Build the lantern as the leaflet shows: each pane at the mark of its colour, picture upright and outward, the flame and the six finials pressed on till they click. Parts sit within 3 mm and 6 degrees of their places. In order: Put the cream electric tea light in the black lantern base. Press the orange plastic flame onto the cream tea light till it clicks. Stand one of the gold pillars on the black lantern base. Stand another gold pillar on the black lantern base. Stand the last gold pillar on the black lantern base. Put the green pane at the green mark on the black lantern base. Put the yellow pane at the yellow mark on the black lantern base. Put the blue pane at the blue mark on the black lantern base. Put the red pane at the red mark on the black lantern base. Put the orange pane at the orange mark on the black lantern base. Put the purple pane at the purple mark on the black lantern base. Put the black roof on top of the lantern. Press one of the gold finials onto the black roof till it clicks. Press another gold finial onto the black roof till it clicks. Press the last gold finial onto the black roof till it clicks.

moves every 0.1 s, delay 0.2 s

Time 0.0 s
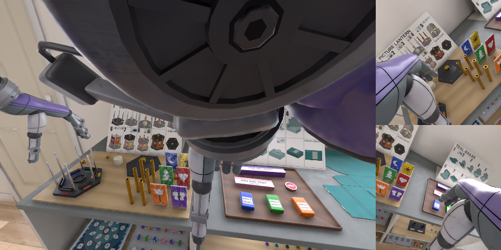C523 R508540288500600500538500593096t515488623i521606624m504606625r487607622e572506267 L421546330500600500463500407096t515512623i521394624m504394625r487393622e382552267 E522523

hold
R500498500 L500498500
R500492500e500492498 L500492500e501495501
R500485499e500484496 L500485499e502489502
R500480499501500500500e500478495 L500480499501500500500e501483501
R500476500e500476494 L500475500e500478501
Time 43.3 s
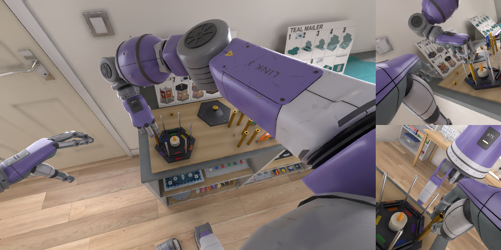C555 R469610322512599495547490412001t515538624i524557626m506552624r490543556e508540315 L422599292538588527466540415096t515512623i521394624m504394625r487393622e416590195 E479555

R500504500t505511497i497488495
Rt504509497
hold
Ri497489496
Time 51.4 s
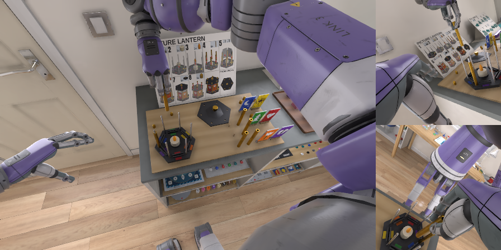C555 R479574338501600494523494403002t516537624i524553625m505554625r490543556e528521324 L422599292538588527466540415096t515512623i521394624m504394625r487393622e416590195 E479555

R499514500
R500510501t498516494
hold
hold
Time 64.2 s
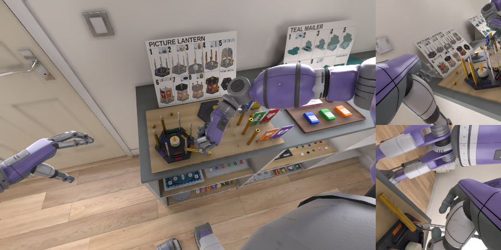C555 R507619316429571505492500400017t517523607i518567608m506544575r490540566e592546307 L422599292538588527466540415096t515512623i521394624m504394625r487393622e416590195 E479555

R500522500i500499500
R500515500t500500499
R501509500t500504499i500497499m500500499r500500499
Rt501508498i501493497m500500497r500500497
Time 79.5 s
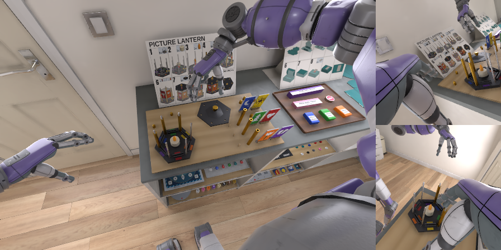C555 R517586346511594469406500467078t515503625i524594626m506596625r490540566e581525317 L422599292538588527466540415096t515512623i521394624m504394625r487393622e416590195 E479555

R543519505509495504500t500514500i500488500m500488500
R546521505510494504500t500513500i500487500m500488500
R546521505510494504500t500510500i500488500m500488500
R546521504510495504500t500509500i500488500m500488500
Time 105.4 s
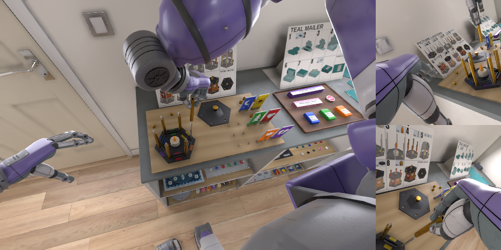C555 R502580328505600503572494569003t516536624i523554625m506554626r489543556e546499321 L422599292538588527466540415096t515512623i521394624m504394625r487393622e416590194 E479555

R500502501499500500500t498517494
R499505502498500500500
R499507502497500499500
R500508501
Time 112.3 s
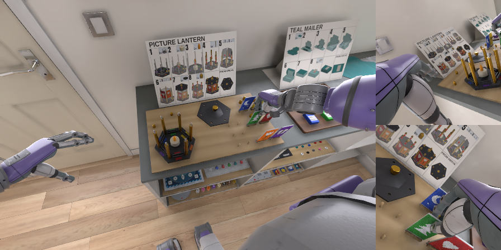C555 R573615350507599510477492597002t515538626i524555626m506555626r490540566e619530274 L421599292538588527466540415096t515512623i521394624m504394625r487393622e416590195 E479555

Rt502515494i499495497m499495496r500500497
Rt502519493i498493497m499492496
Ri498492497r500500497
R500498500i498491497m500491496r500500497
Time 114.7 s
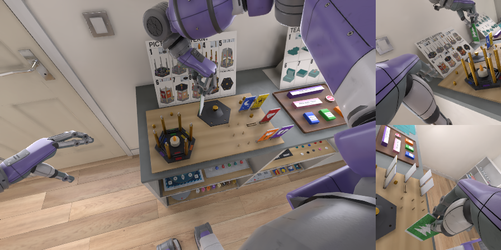C555 R507581345503599488589492455000t515540625i524554626m507555626r490542556e540512325 L422599292538588527466540415096t515512623i521394624m504394625r487393622e416590195 E479555

R458488496500542500500
R460490497500540501500
R468499498500533501500
R477512498500524501500
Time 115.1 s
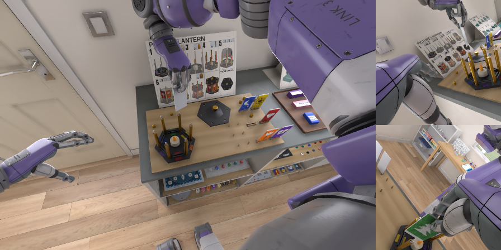C555 R489575343496599489546492412000t515540625i524554626m507555626r490542556e529516324 L422599292538588527466540415096t515512623i521394624m504394625r487393622e416590195 E479555

R488528499500513500500
R496538500500504501500
R499544500500501501500
R501542500
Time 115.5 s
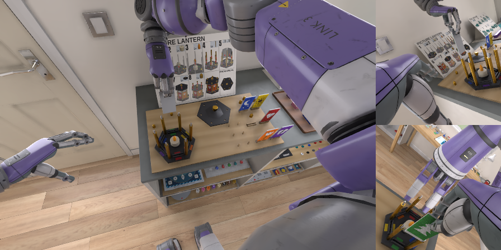C555 R482586343493599490524492403000t515540625i524554626m507555626r490542556e526523324 L422599292538588527466540415096t515512623i521394624m504394625r487393622e416590195 E479555

R501535500
R500528500
R500521500
R500515500
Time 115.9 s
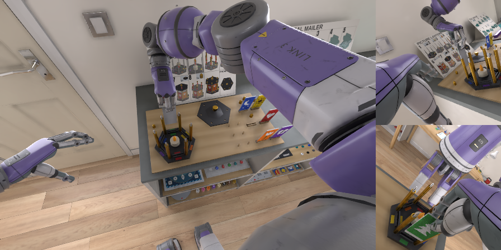C555 R482600343493599489524491403000t515540625i524554626m507555626r490542556e524531323 L422599292538588527466540415096t515512623i521394624m504394625r487393622e416590195 E479555

R500508500
hold
hold
Rt503517494r500501500
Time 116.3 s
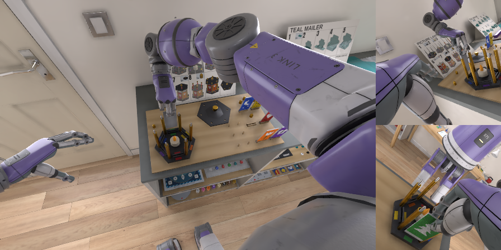C555 R482606343493599490524492403000t515540625i524554626m507555626r490542556e522536322 L421599292538588527466540415096t515512623i521394624m504394625r487393622e416590195 E479555

hold
R500500499
R501501496
R501502494501501500500
R501503493
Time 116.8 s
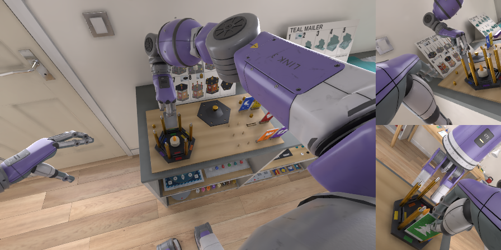C555 R482606342493599490524492403000t515540625i524555626m507555626r490543556e523536322 L422599292538588527466540415096t515512623i521394624m504394625r487393622e416590195 E479555

R501503496501501500500
R501504498
R500505499
R500507500
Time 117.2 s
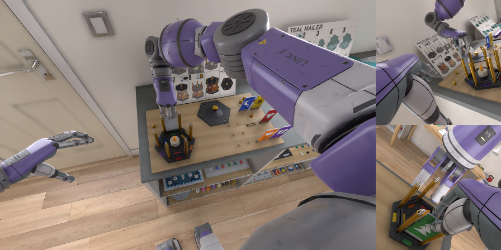C555 R482607340493599492523493403000t515540625i524555626m507555626r490543556e526535323 L421599292538588527466540415096t515512623i521394624m504394625r487393622e416590195 E479555

R500507500
R500507500
R500506499501500500500
R500504499503500500500
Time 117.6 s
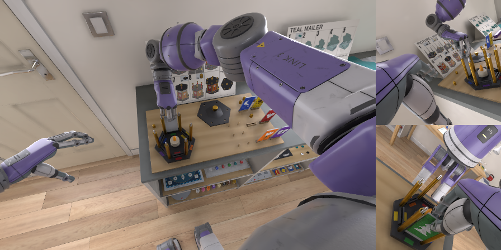C555 R482610340493599491523493403000t515540625i524555626m507555626r490543556e525537323 L422599292538588527466540415096t515512623i521394624m504394625r487393622e416590195 E479555

R501502500
hold
hold
hold
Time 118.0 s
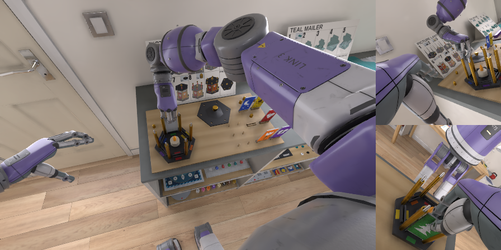C555 R483612340493600494523496403000t515540625i524555626m507555626r490543556e527536323 L421599292538588527466540415096t515512623i521394624m504394625r487393622e416590195 E479555

R500501500t501509497i499495498m499496498
Rt500499500i500499500m500499500
Ri500501500m500501500
Rt500499500i500502500m500502500
Rt500499500i500503500m500503500
Rt500498500i500503500m500503500
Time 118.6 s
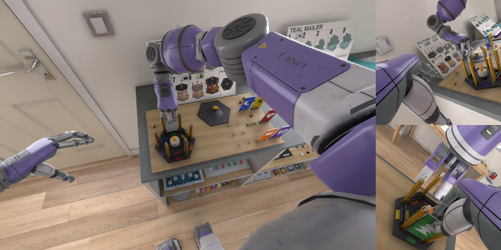C555 R483612340493600494523496403002t515538625i524555626m507556626r490543556e527536323 L422599292538588527466540415096t515512623i521394624m504394625r487393622e416590195 E479555

Rt500492500i500508500m500507500r500498504
Rt500490499i500508499m500508499r500499505
Rt500492499r500499505
Ri500503500r500499506
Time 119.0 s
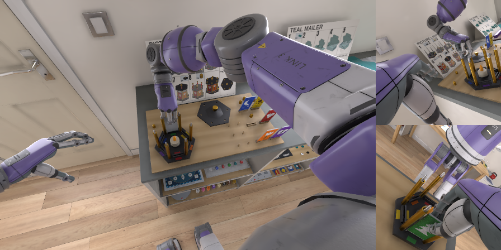C555 R483612340493600494523496403016t515532625i524563626m507563625r490542559e527537323 L422599292538588527466540415096t515512623i521394624m504394625r487393622e416590195 E479555

Rt500499500
Rr500499504
R500496500
R500489500
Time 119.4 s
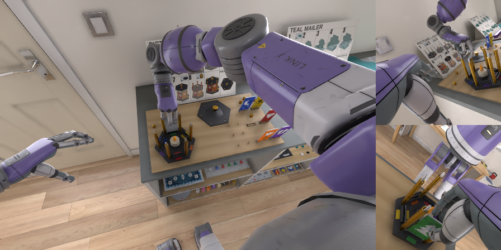C555 R483612340493600494523496403023t515528624i524566625m507566625r490541564e527536323 L422599292538588527466540415096t515512623i521394624m504394625r487393622e416590195 E479555

R500476500
R500463500
R504458502500496500500
R512464504500489500500
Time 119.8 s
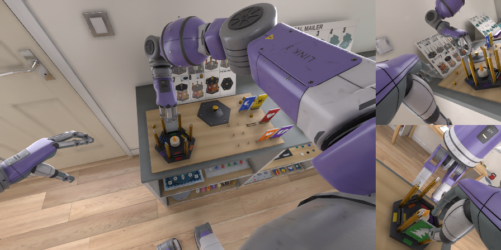C555 R483602340493600494523496403023t515528624i524566626m507566625r490540566e530530324 L422599292538588527466540415096t515512623i521394624m504394625r487393622e416590195 E479555

R523475508499480500500
R534490512499469500500
R541501515499463499500e508490501
R545505517500459499500
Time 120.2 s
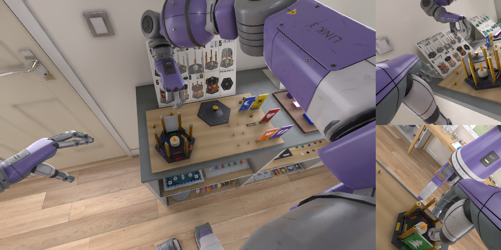C555 R490591342494600493544496410023t515528624i524566626m507566625r490540566e533523325 L422599292538588527466540415096t515512623i521394624m504394625r487393622e416590195 E479555

R546506516500458499500
R547506517500457499500
R547506517500458499500
R547506516500457499500
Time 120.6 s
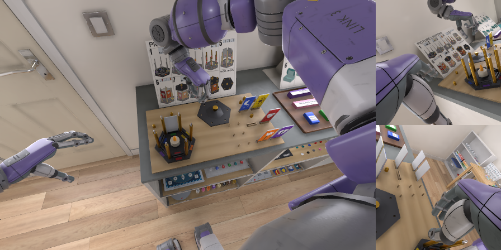C555 R512593350501600490591496459023t515528624i524566626m507566625r490540566e543518326 L422599292538588527466541415096t515512623i521394624m504394625r487393622e416590195 E479555

R547506516500457499500e541484494
R546506516500458499500e546490491
R546506516501458499500e560505486
R546507515501458500500e569518479
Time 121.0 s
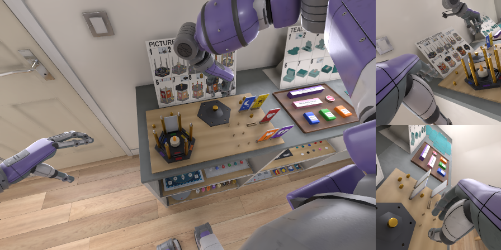C555 R533595358507599492597494523023t515528624i524566626m507566625r490540566e561512323 L422599292538588527466541415096t515512623i521394624m504394625r487393622e416590195 E479555

R547507515501458500500e573522469
R546506515501459500500e569522460
R548506516501458500500e564518452
R547506515502458500500e556516447
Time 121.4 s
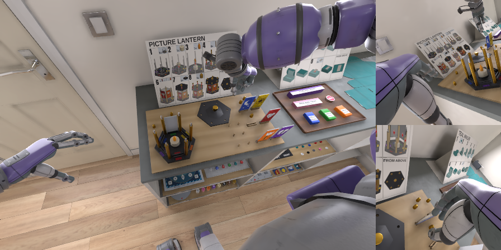C555 R553598365510599499564494577023t515528624i524566626m507566625r490540566e592521310 L422599292538588527466541415096t515512623i521394624m504394625r487393622e416590195 E479555

R546506515502459500500e546515447
R547506514501459500500
R542507513501463500500
R533511511501472501500
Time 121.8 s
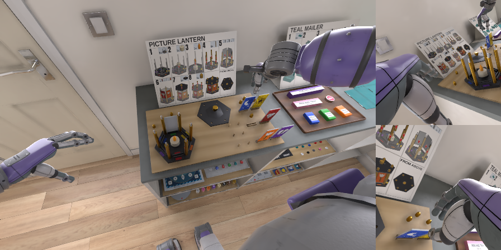C555 R571600371510599505515494599023t515528624i524566626m507566625r490540566e608525294 L422599292538588527466541415096t515512623i521394624m504394625r487393622e416590195 E479555

R523517508502482501500
R512525505502491501500
R504528501
R501523500
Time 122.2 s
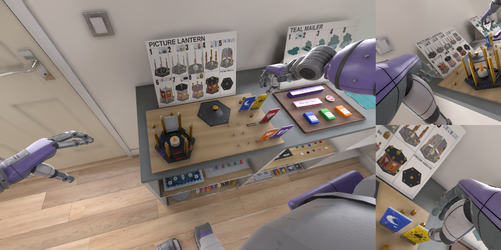C555 R583606375507599510478492597023t515528624i524566626m507566625r490540566e614528285 L422599292538588527466540415096t515512623i521394624m504394625r487393622e416590195 E479555

R500514500
hold
hold
hold
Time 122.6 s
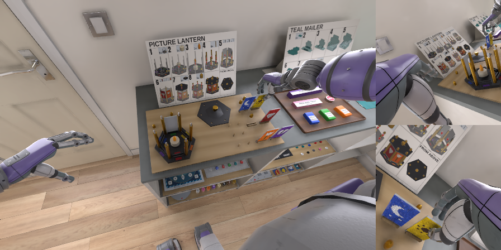C555 R584615375506599510477492597023t515528624i524566626m507566625r490540566e612529289 L422599292538588527466540415096t515512623i521394624m504394625r487393622e416590195 E479555

R500500500
Rt500505500i500494500m499496501
hold
Rt500505500i500494500m500495500
Rt500505500i500494500m500494500
Rt500504500i500494500m500494500
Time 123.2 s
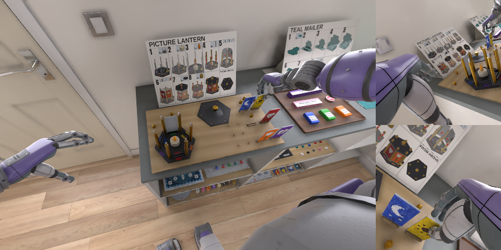C555 R584615375506599510477492597016t515531624i524562626m506563626r490540566e612529289 L422599292538588527466540415096t515512623i521394624m504394625r487393622e416590195 E479555

Rt500504500i500494500m500495500
Rt500505500i499494500m500494500
Rt500505500m500494500
Rt500503499i499497499m500499499
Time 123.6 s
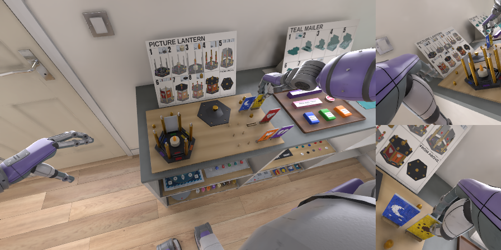C555 R584615375506599510477492597004t515536624i524555626m506556626r490540566e612529289 L422599292538588527466540415096t515512623i521394624m504394625r487393622e416590195 E479555

Rt501509496i499495497m500497497r500500498
Rt502515494i498493496m499495496r500500497
Rt502516494i498492497
Ri498491497m499494497r500500497
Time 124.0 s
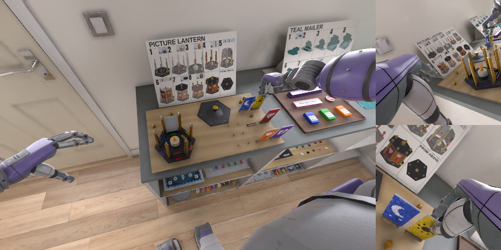C555 R584615375506599510477492597001t515537625i524553626m506554625r490540565e612529289 L422599292538588527466540415096t515512623i521394624m504394625r487393622e416590195 E479555

R500496500r500500497
R500490500
R500478500m500494497r500501497
R500464500
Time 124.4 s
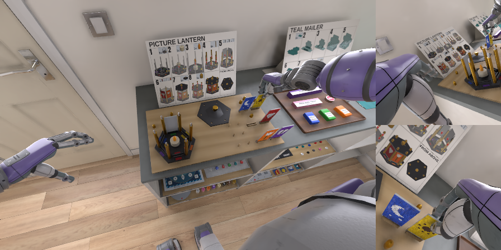C555 R584613375506599510477492597000t515538624i524553626m506553625r490540561e612528288 L422599292538588527466540415096t515512623i521394624m504394625r487393622e416590195 E479555

R500453500
R500449500r500501497
R497453499499503500500
R493461497499509500500
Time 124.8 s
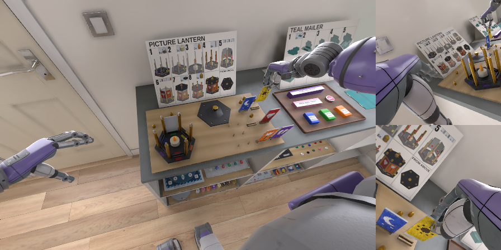C555 R584596375506599510477491597000t515538624i524552626m506554625r490541558e616527281 L422599292538588527466541415096t515512623i521394624m504394625r487393622e416590195 E479555

R487474495499518500500
R479489492500529499500
R473499490500536499500
R470504489500541500500
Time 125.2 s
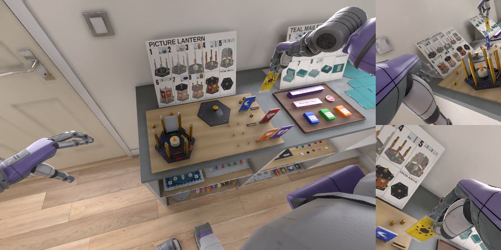C555 R580582373508599508497493600000t515538624i524552626m506554625r490542556e615526282 L422599292538588527466540415096t515512623i521394624m504394625r487393622e416590195 E479555

R469507489500542500500e469488546
R469508488500543499500
R470507488500543499500
R470508488499542499500
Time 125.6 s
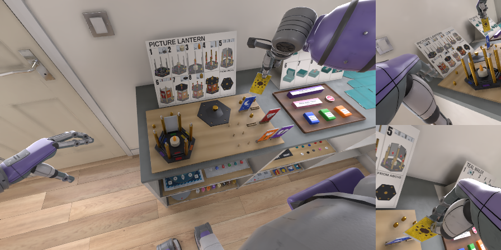C555 R569583368510599503548493588000t515538624i524552626m506554625r490542556e607523295 L422599292538588527466540415096t515512623i521394624m504394625r487393622e416590195 E479555

R470508488499542499500e451499537
R469508487499542500500e450494532
R470508487499542500500e450488526
R470508487499543499500e450487521
